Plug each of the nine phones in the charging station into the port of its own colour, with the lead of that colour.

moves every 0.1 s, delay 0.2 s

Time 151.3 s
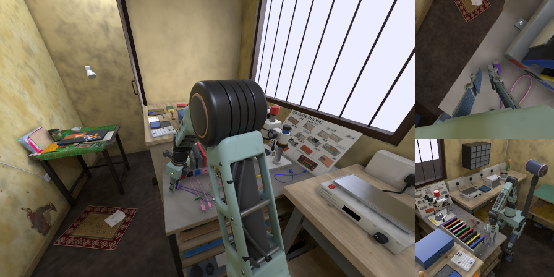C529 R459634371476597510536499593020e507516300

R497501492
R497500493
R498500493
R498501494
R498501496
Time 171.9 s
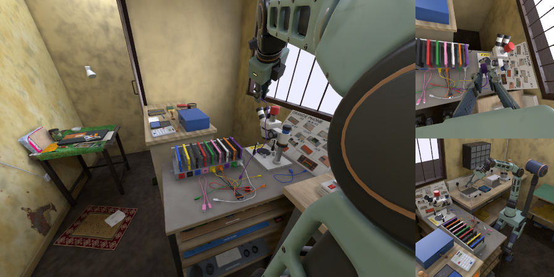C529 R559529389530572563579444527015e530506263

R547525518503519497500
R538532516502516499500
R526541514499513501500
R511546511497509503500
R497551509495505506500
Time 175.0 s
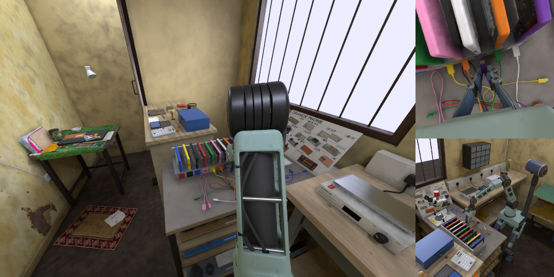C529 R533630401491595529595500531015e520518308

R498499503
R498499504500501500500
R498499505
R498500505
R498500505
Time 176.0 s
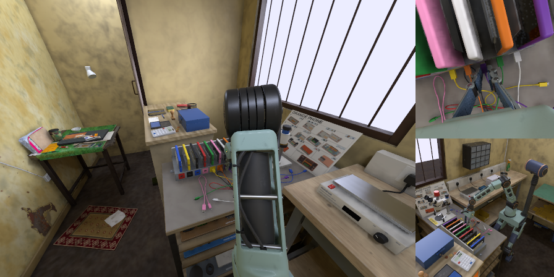C529 R531629404491596528595500530015e519520311

R497500509501500501500
R496500510
R496500511
R496500511
R496500510
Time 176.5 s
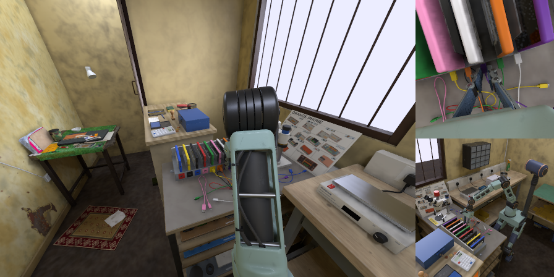C529 R531629406491596527595501530015e519521313

hold
hold
R497500508
R498500505503500500510
R499500503503500500509
R500499501
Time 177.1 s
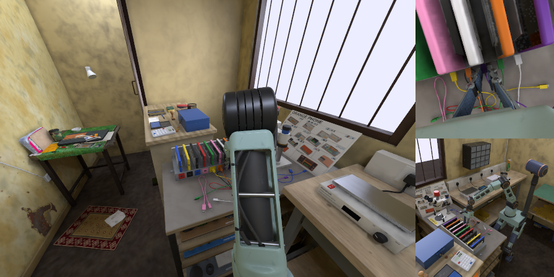C529 R531629406491596527595500530015e519521313

R502497495
R502493495500501501493
R506488493499503500500
R513484490499507500500
R526483488498516501500
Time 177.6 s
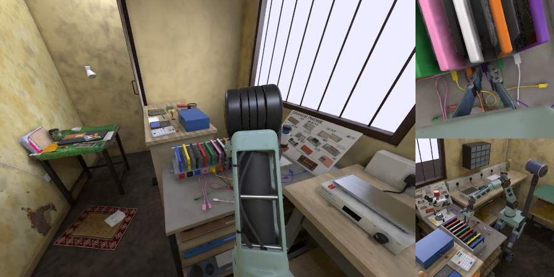C529 R532626404491596528596500529017e520519309

R539486489497526500500
R550492491498535499500
R556496490498539499500
R559499491500539498500
R560499492501539496500
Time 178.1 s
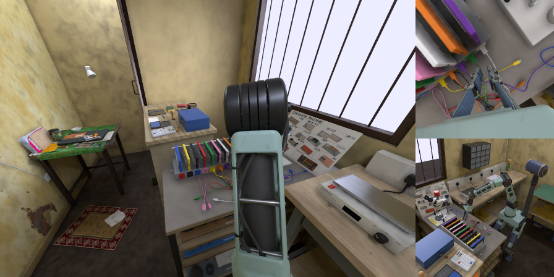C529 R554620398505597526597501478017e519517307

R559500492503538494500e488510515
R558500492505535492500
R559500492508533490500
R559500493509531489500
R552502494508526489500
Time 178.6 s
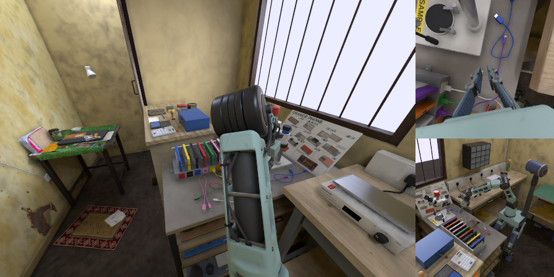C529 R587620394532592520560497420017e515523315

R543505495507520490500
R529508497505512492500
R516508498503506496500
R506505499501502498500
hold
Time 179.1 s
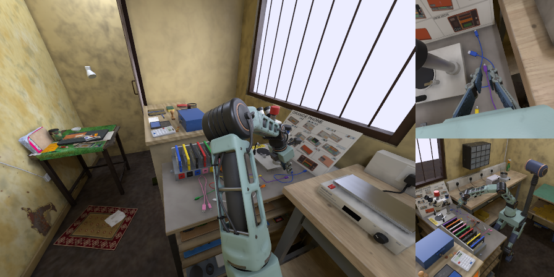C529 R606622391551585517532500405017e512531324

hold
hold
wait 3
R499500501
hold
hold
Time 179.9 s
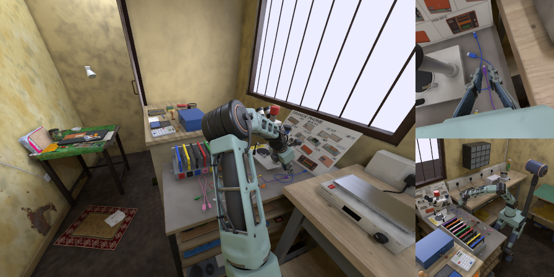C529 R607623391551584517532500405017e511531325

hold
R499505500
R498510501
R498516502
R499519502
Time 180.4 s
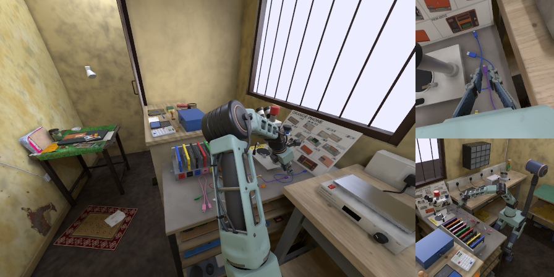C529 R606624392551584517532500405017e511531325

R501519502
R503517502
R504514502
R504510502
R504507501
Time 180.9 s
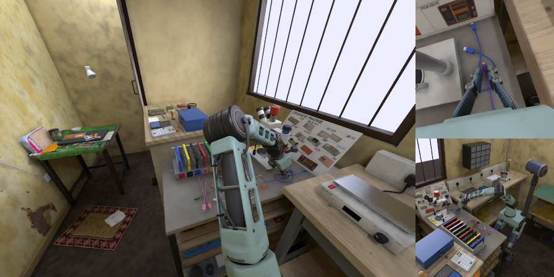C529 R607634393552584517531499405017e512536330

R503504500
R502504500
hold
R502504500500500500492
R502504500500500500492
R501504500500500500492
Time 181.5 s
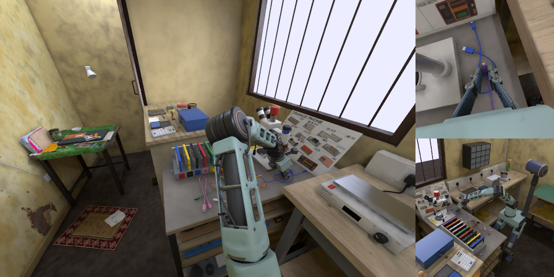C529 R608635394551584517532500405017e514536331

R500504501500500500488
hold
hold
hold
hold
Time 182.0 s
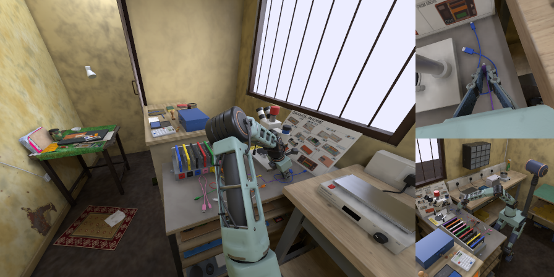C529 R608635393552584517532500405011e514537331

R500497501
R500490501
R500478500
R500471499
R500474500
R500483500
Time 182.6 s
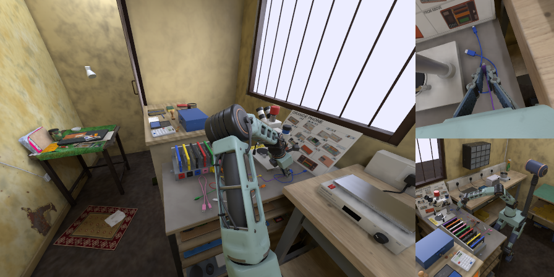C529 R608627393551584518532500405011e513533327

R500492500
hold
hold
hold
hold
Re510493494
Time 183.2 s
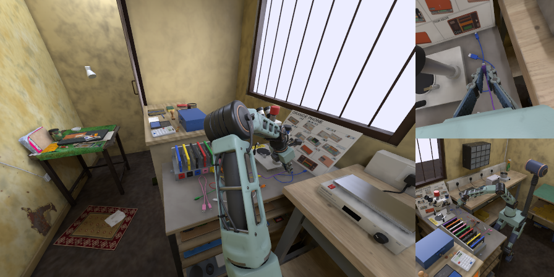C529 R608623393551584517532500405011e513532326

Re519488489
R500500500e521488488
R499500501e520489489
R499500501500500501500e520490490
Re520492490
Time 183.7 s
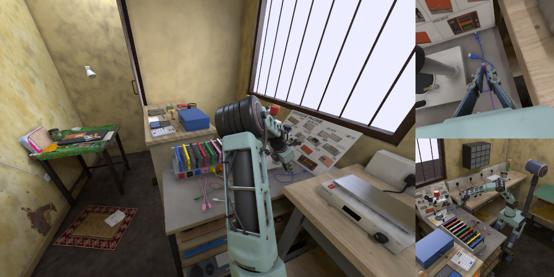C529 R608623393552584517531500405011e521527321

Re520493489
Re519493490
hold
R500500500
hold
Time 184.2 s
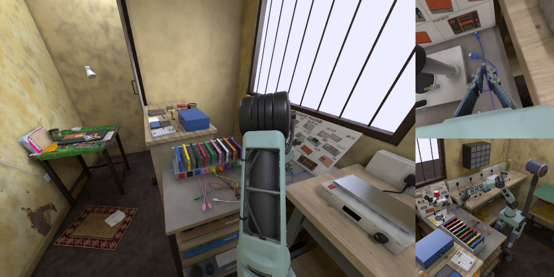C529 R608623393551584517531500405011e530524317

hold
hold
R496497499496493498500
R492493499491486495500
R487488499485477490500e495494491
R483485499478469487500
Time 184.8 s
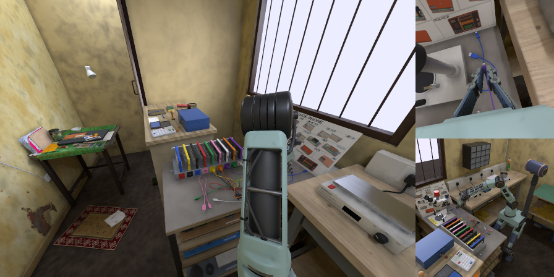C529 R607622393552584517538495408011e529523315

R480484498474464484500
R478485500472462483500
R476488500471461481500
R476490501471463479500
R474492501471464477500
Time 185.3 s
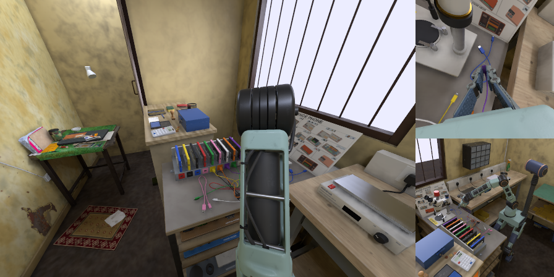C529 R597614393563575518574448458011e523519309

R472493502472466476500
R470496503475468473500
R466499505478469470500
R461502507488472470500
R460505509501476473500e471512510
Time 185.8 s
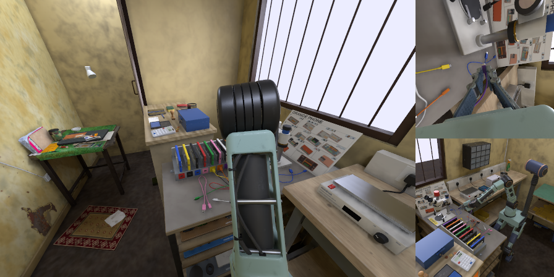C529 R582611394579553530542417537011e511518307

R458508510515479480500
R458511510525481490500
R461512511529482499500
R467512513528484506500
R475510515521489507500
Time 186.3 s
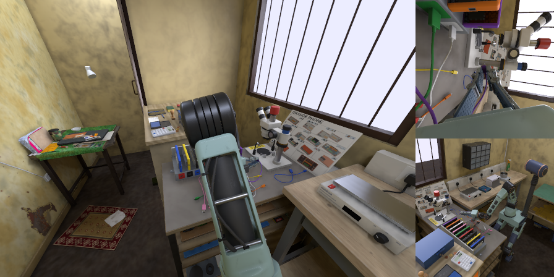C529 R560614399574513567493404525011e496529316

R485507516511494505500
R492503513504497503500
R497501509
hold
R500500501
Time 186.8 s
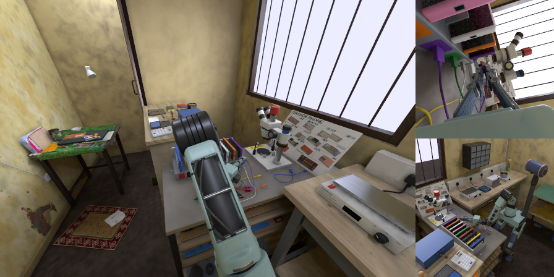C529 R550617406562499579499400499011e493537324

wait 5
R501500500
hold
hold
hold
R499499502501500500500
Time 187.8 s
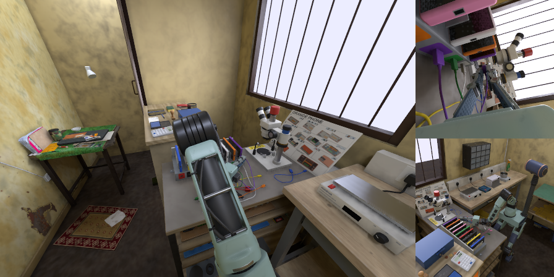C529 R550617407562499579500400499011e493537324

R498498504
R498499506
R498499506500500499500
R498499506
R498499506
R498500505
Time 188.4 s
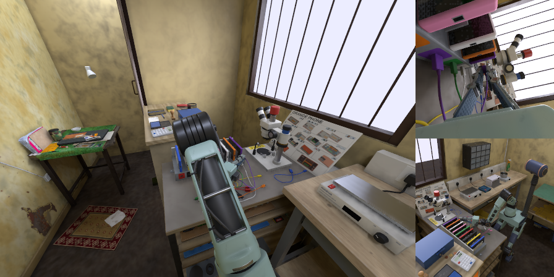C529 R549617409562498578499400498011e492537324

R498500504
R499500503
hold
R499500502
hold
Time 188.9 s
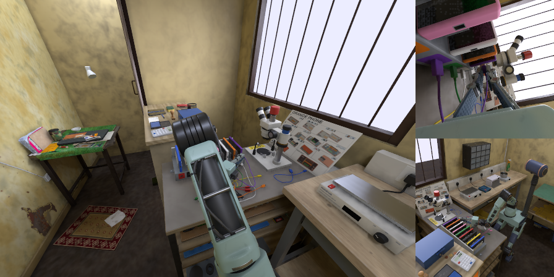C529 R548617411562498578499400498011e492538325

hold
R498500505
R497500508
R496500509
R496500509
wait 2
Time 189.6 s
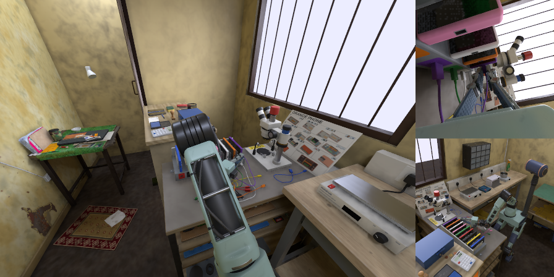C529 R548617413563498577499400498011e492539326

R497500506
R498500504500498501510
R499500502500498501509
R499500499
R499500492
R495499488
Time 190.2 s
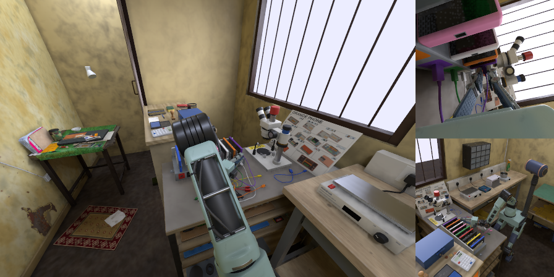C529 R548617412562498578499400498020e492538325

R488500480
R482500472501501500497
R479498467501504502500
R482494467501509506500
R495486471503520513500
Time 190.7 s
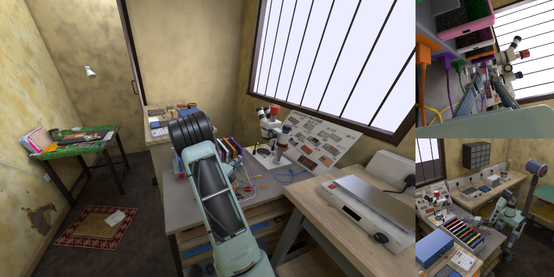C529 R542617402563498578500400498017e489535319

R509481477505530522500
R519482483507536530500
R525485485509537535500
R528490485513535538500
R531493484518533538500
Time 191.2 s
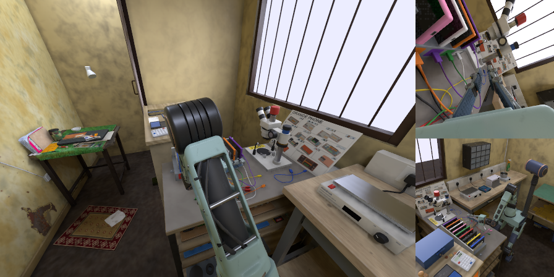C529 R545609388588523542533408481017e499522308

R533496483523531539500
R532501483526527538500
R530507482528524535500
R527515483526520530500
R519525487520514521500
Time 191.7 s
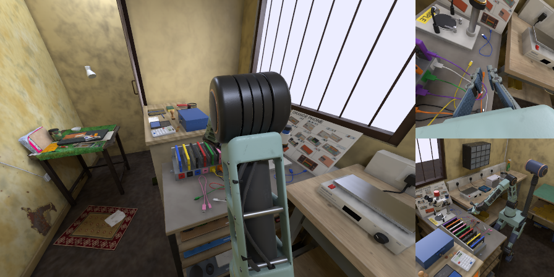C529 R561608379567573516557463427017e518511292

R511531492513509512500
R504528497506504506500
R502519499
R501510499
hold
